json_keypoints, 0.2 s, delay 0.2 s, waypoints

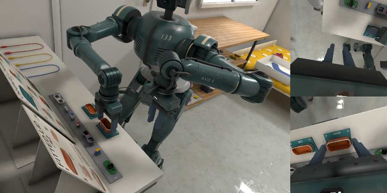R 468 70 819, -1 2 -100, 26 97 1, 79. L 455 255 946, 0 0 -100, -26 -97 0, 26. Base. Camera 959 471 1429, -72 -38 -58, -57 80 17
{"right": {"points": [469.3, 67.7, 939.4, 454.8, 21.9, 818.8, 480.4, 117.6, 820.0]}, "left": {"points": [455.0, 254.4, 1066.3, 449.2, 232.6, 946.2, 461.0, 276.9, 946.4]}, "base": [0.0, 0.0, 0.000]}

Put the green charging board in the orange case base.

{"right": {"points": [465.5, 49.2, 973.8, 451.0, 25.2, 853.5, 477.8, 77.9, 854.2]}, "left": {"points": [489.5, 238.8, 1040.6, 484.5, 217.0, 920.5, 496.0, 261.4, 920.7]}, "base": [-0.6, 0.2, 0.000]}
